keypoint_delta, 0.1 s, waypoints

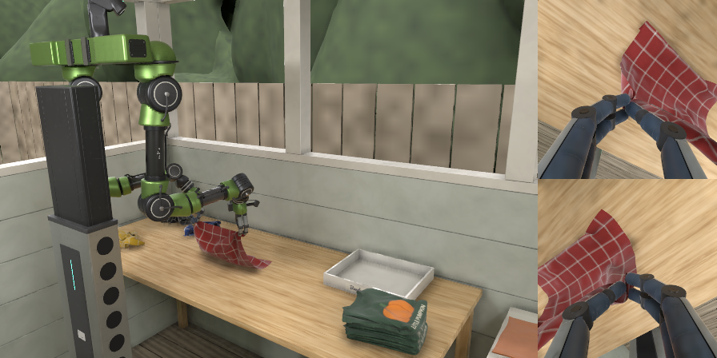R -128 666 1738, 5 100 7, 35 5 -94, 0, tips 0 -10 146, 12 6 147, -12 6 147. L -348 666 1905, 5 100 7, 99 -4 -16, 0, tips 0 6 146, 12 -5 147, -12 -5 147. Base. Camera 1659, -1 25 97, 100 2 0

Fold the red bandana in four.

R484524479496501501499501492t500510496i500493497m500492496 L484524479498501497498501497t500488494i500509496m500507497 B500500500
